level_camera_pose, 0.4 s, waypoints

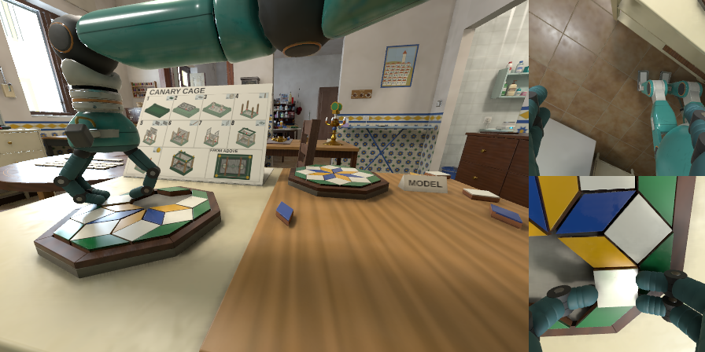R -255 132 308, -1 100 0, -93 -1 -37, 32, tips 0 -25 130, 12 24 131, -12 24 131. L -401 -111 -22, 1 100 0, 95 0 32, 126, tips 0 75 145, 12 -74 147, -12 -74 147. Base. Head -19 16. Camera 157, 0 27 96, 100 0 0
R436533327499600500407499463032t500500500i500500500m500500500 L400472245501600500595500532126t500500500i500500500m500500500 B500500500 E500500

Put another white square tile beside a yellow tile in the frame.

R436533327498600499407498464038t500497500i500503500m500502500 L400472245500600500595500532126 B500499500 E501500
